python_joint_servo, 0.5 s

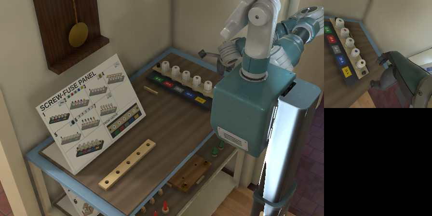R joints 48 90 -76 136 34 -86 115, 356 -374 167, 0 -1 -100, 53 -85 1, 59, tips 15 10 124, 24 84 125, 6 84 125, -10 41 66, -21 40 59. Torso joints 759. Base. Camera -354 931 1309, 46 -58 -67, -79 -62 0
arm.servo_j([0.842, 1.575, -1.321, 2.382, 0.588, -1.493, 2.003])
arm.gripper.move(0.059)
arm.move_thumb(0.015, 0.010, 0.124)
arm.move_index(0.024, 0.084, 0.125)
arm.move_middle(0.006, 0.084, 0.125)
arm.move_ring(-0.010, 0.041, 0.066)
arm.move_little(-0.021, 0.040, 0.059)
torso.move(0.759)
base.move(0.000, 0.000, 0.000)

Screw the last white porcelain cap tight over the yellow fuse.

arm.servo_j([0.838, 1.558, -1.321, 2.379, 0.600, -1.537, 2.057])
arm.gripper.move(0.060)
arm.move_thumb(0.015, 0.009, 0.124)
arm.move_ring(-0.010, 0.041, 0.065)
arm.move_little(-0.022, 0.040, 0.059)
